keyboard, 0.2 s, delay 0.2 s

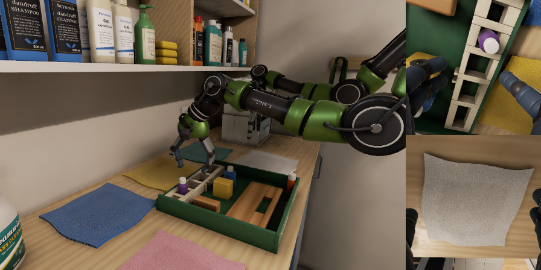R 217 257 980, 1 100 0, 37 0 93, 126, tips 0 -75 146, 12 74 147, -12 74 147. L -22 277 652, 0 100 0, -95 0 30, 59, tips 0 39 145, 12 -37 146, -12 -37 147. Base. Camera 386, 1 27 96, 100 -2 0

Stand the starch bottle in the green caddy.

L> d26 f1 w16 e2
